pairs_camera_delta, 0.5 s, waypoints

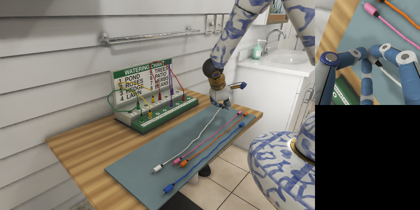R 303 -2 896, 41 52 75, -52 81 -28, 9, tips 0 -10 146, 13 6 146, -13 6 146. Base. Camera 446, -1 -91 -42

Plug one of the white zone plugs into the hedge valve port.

position x=-91 y=-39 z=+29 rotation rx=+5.8 ry=-0.2 rz=+3.6 grip=-9 thumb thumb_x=+0 thumb_y=+1 thumb_z=-1 index index_x=-7 index_y=-1 index_z=-3 middle middle_x=+7 middle_y=-2 middle_z=-3 | base forward=+0 left=+0 turn_left=+0.0
